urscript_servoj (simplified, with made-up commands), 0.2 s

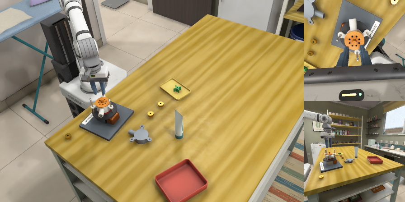R joints 30 0 102 0 77 -156, 417 -206 189, 1 0 -100, -81 -58 0, 26. Torso joints 459. Camera 1236 -738 1025, -49 52 -70, 77 63 -7
servoj([0.5215, 0.0085, 1.7822, -0.0009, 1.3441, -2.7165])
rq_move(195)
set_torso([0.459])

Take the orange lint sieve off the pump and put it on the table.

servoj([0.5215, 0.0109, 1.7937, -0.0010, 1.3304, -2.7146])
